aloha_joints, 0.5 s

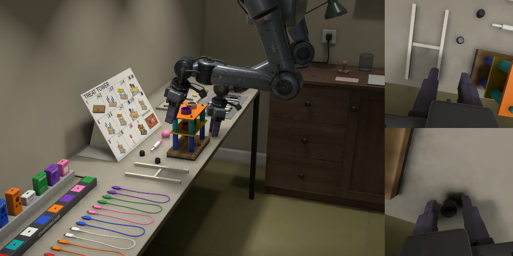R joints -23 2 -20 92 10 -60 -20, 271 -118 17, 14 8 -99, 50 -87 0, 36. L joints -28 0 -1 126 7 -83 -5, 328 251 209, 28 0 -96, 1 -100 0, 30. Torso joints 638. Base. Camera -352 2002 926, 30 -88 -37, -95 -32 0
[-0.486, 0.003, -0.019, 2.208, 0.117, -1.442, -0.088, 0.32, -0.407, 0.026, -0.347, 1.611, 0.169, -1.051, -0.357, 0.39, 0.638, 0.000, 0.000, 0.000]

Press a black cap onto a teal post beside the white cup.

[-0.486, 0.002, -0.017, 2.208, 0.116, -1.442, -0.089, 0.32, -0.408, 0.027, -0.347, 1.614, 0.169, -1.053, -0.357, 0.00, 0.638, 0.000, 0.000, 0.000]
